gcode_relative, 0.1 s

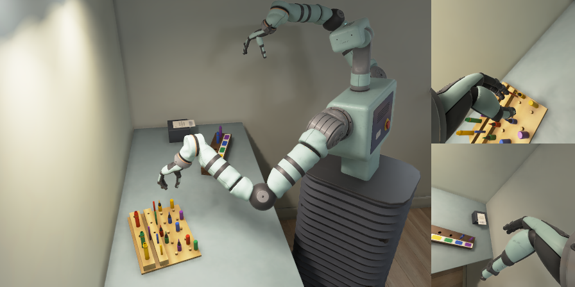R 490 21 496, 0 0 -100, 100 0 0, 81, tips 13 -10 103, 18 89 104, 3 90 105. L 484 566 133, 0 -1 -100, -73 -68 1, 26, tips 12 -19 105, 20 -59 105, 5 -58 106. Base. Camera -313 1270 934, 55 -66 -51, -78 -63 -2

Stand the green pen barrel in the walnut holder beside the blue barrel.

T2 G91 G1 X-6.9 Y22.6 Z-0.8 A0.1 B-0.3 C1.7 S26.7
